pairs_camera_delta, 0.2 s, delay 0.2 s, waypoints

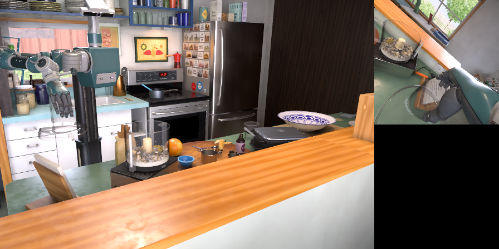R -496 -46 1208, 8 98 17, 63 8 -77, 80, tips 15 -3 125, 21 100 126, 4 85 125, -12 86 122, -27 88 109. Base. Camera 612, 1 -96 -27

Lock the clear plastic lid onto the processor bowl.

position x=+60 y=-70 z=-34 rotation rx=-0.2 ry=+6.7 rz=+2.1 grip=-15 thumb thumb_x=+2 thumb_y=+32 thumb_z=-1 index index_x=-1 index_y=-11 index_z=+2 middle middle_x=+1 middle_y=-8 middle_z=-1 ring ring_x=+0 ring_y=+0 ring_z=+0 little little_x=-1 little_y=+3 little_z=-1 | base forward=+0 left=+0 turn_left=+0.0
